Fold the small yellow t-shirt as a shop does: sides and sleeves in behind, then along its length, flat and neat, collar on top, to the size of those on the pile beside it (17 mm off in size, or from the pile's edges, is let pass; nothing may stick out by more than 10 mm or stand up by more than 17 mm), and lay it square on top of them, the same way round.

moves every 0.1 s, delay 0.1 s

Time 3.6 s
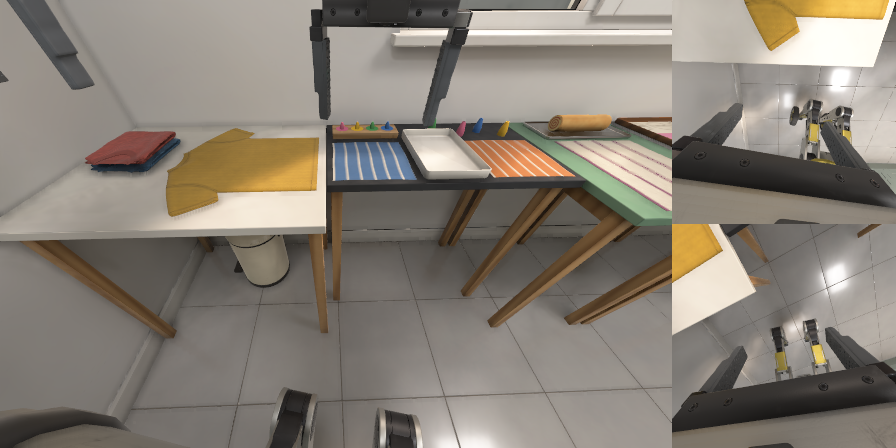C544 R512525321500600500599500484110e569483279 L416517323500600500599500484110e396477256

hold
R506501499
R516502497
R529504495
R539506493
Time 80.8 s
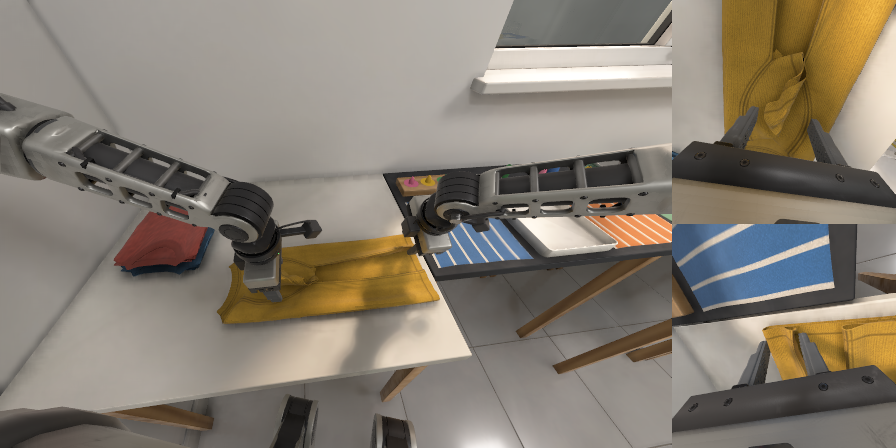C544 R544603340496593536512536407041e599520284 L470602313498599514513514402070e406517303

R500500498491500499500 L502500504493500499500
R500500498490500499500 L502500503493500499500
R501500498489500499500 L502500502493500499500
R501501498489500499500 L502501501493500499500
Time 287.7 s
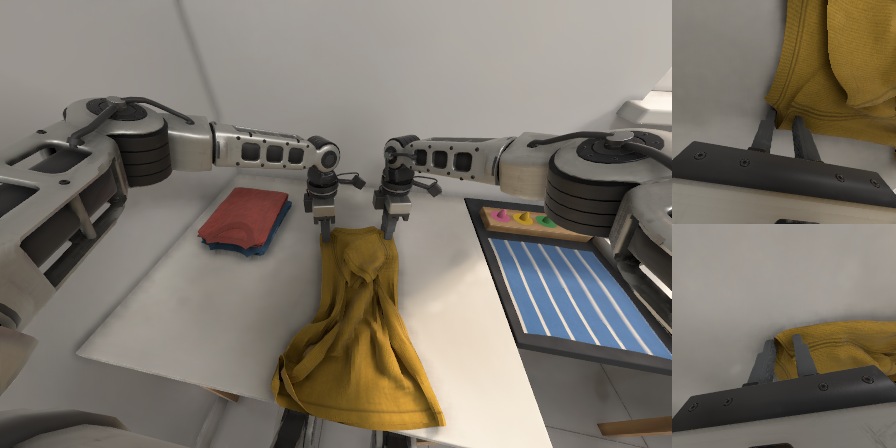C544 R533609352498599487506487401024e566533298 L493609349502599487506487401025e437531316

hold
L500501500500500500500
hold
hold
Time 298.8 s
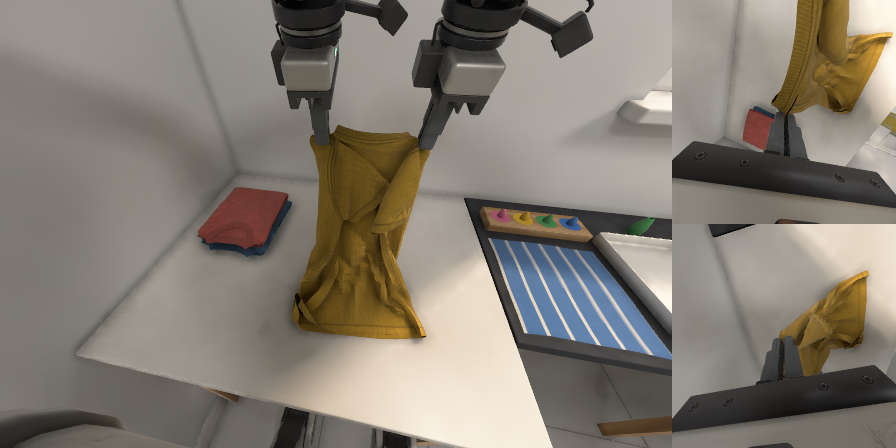C544 R534536332500596527491527404004e590486273 L495536336504596527491527404003e424491301

R500478493504501500500e501488488 L500478495504502500500e499488491
R501478493504501499500 L501478495504502500500
R501478493504502499500 L501478496504501500500
R500479494503502500500 L500479496504501499500
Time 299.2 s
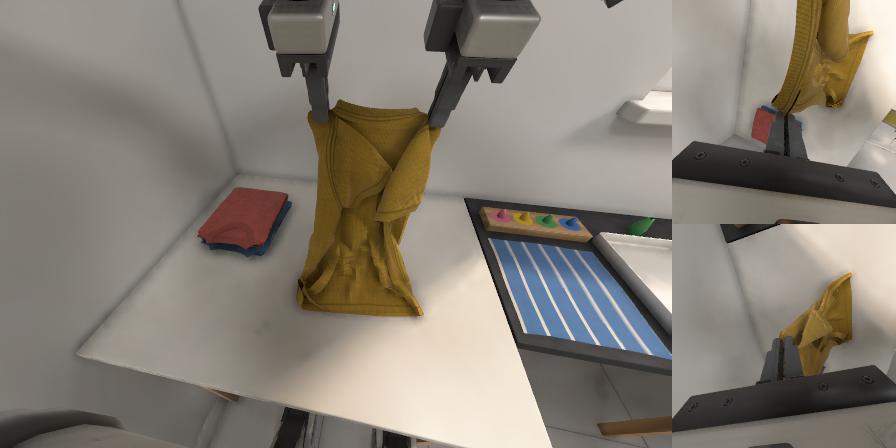C544 R534527329502594533489533406004e590481268 L495527334505595532489532406003e423487298

R500479494503501500500 L501479496504501499500
R500479494503501500500 L500479495504501500500
R500479494503501499500 L500479496503501500500
R500480495503501499500 L501480496503502499500
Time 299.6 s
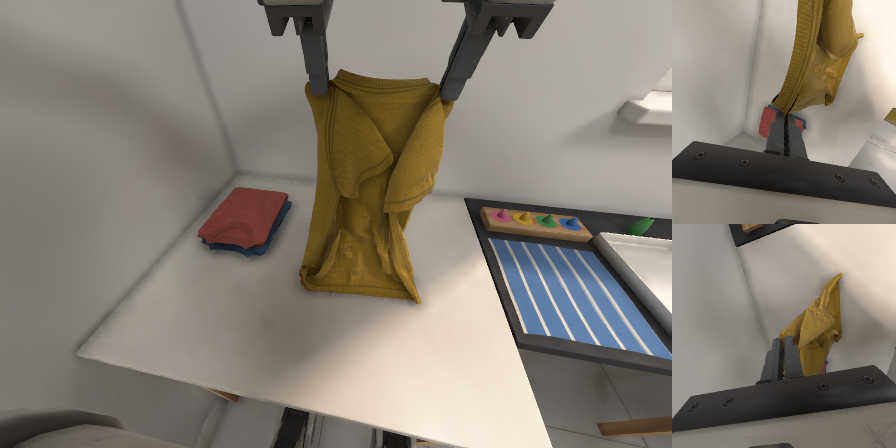C544 R534518327503593537487537408004e590478264 L495518332506593537488537408003e423484295

R499481495504501499500 L500481496503502499500
R500482495503501500500 L500482496504501500500e501491492
R500482495503501500500 L501482497503500500500e502491492
R501483495503501500500 L501482497503501500500e502493493
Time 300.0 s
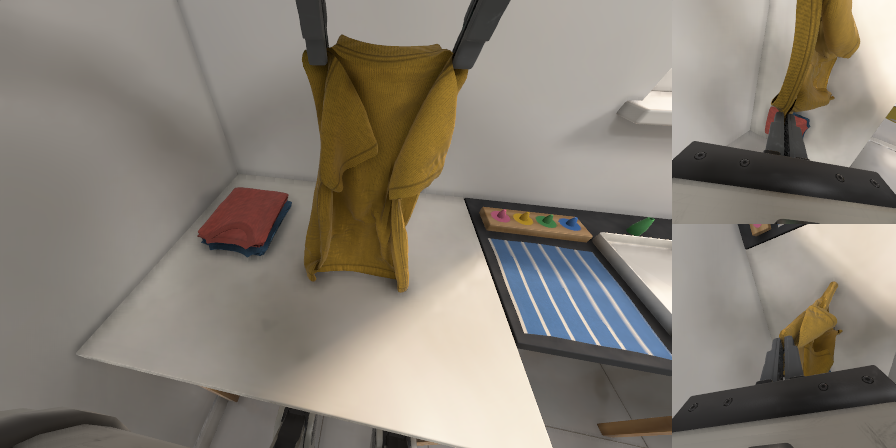C544 R534510325504591541486541410004e589476261 L495510331507591541486541410003e424480292

R500484495502501499500 L500483497503501499500e501494494
R500484495502501499500 L500484496503501499500
R500485496502501499500 L500485496
R500485496502501500500 L500486497502501500500
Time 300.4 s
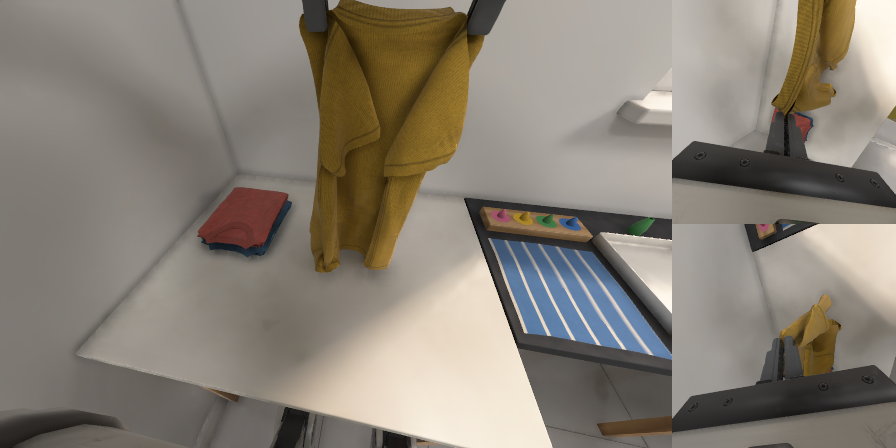C544 R534503323505589544486545412004e588473259 L495503329509589544486545412003e424478290

R500487497502501500500e497494493 L501487498502501500500
R500488497502500500500 L500488498502501500500
R500488497502500500500 L500488497502500500500
R500490497 L500490498502500500500
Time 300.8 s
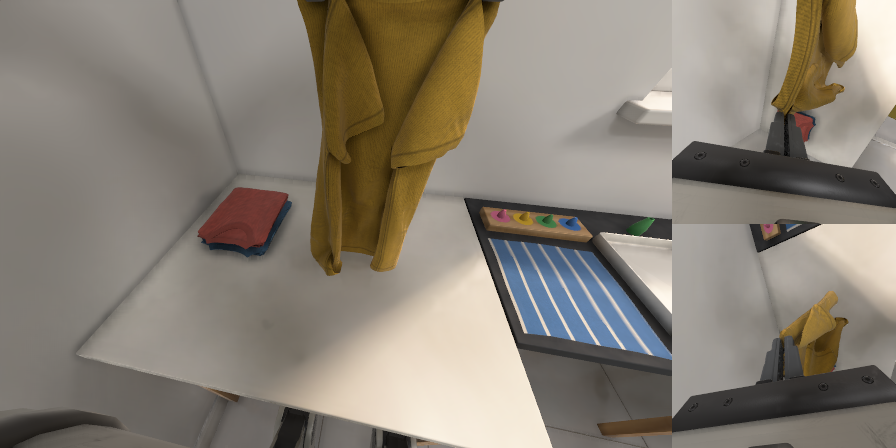C544 R534497321505588547485547413004e587472256 L495497328509588546485547413003e425476288

R500494498501501499500 L500494499
hold
R500500500500500500500
hold
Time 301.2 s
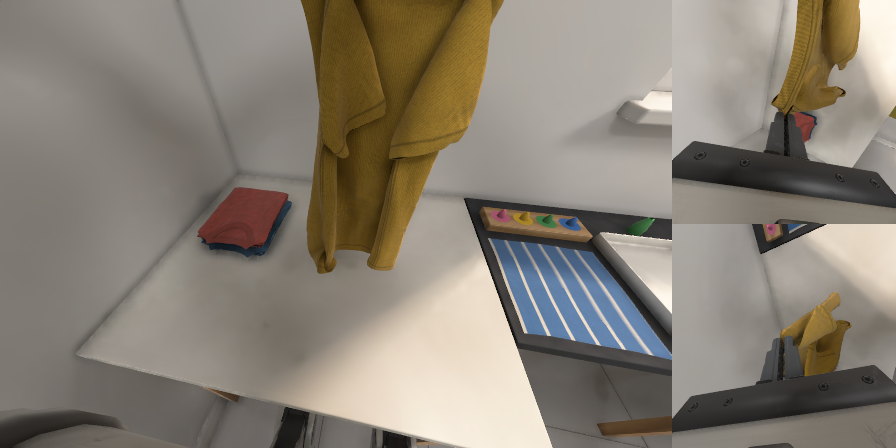C544 R534496321506588547485548414004e587471256 L495496328509588547485548413003e425476288

hold
L500500500
hold
hold
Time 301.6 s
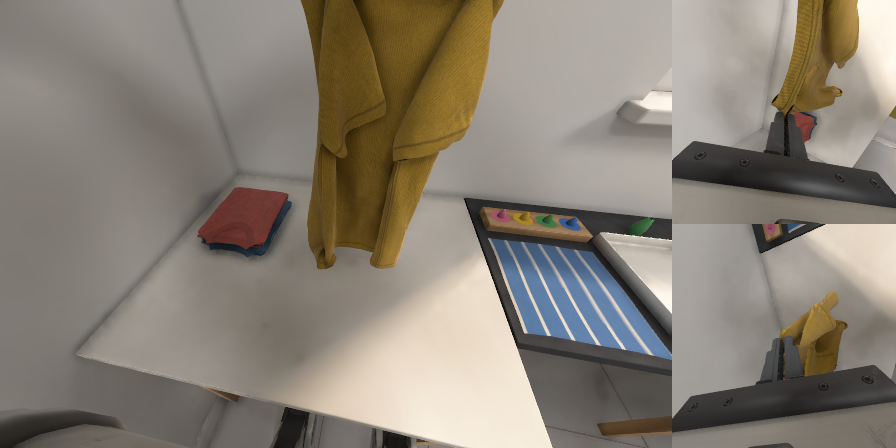C544 R534496321506588547485548413004e587471256 L495496328509588547485548413003e425476288

hold
hold
hold
hold
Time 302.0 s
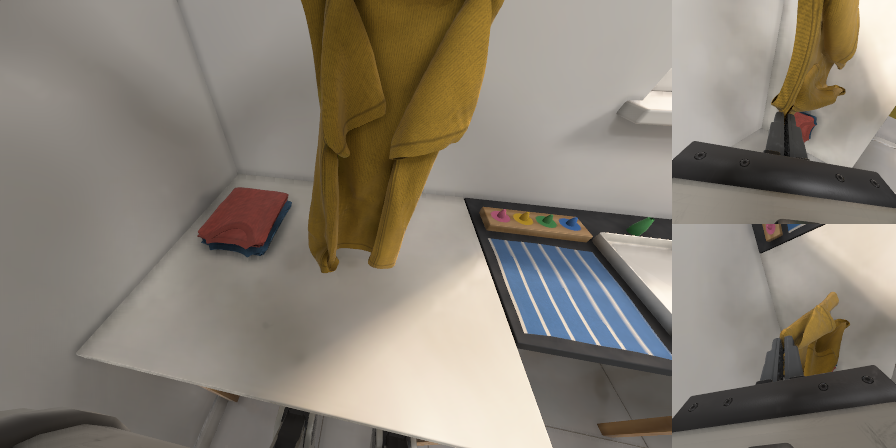C544 R534496321506588547485548413004e587471256 L495496328509588547485548413003e425476288

hold
hold
hold
hold
